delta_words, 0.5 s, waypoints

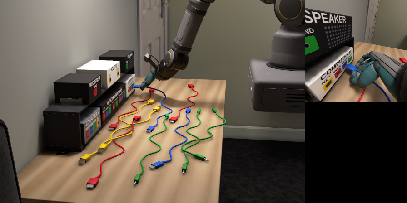R -48 375 1481, -67 74 9, 11 -2 99, 4, tips 15 30 90, 16 53 91, 5 38 53. Base. Camera 1165, 0 28 96, 100 1 0

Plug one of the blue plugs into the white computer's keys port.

R left 3 close 4t501508496i501491496m500500500 B500500500
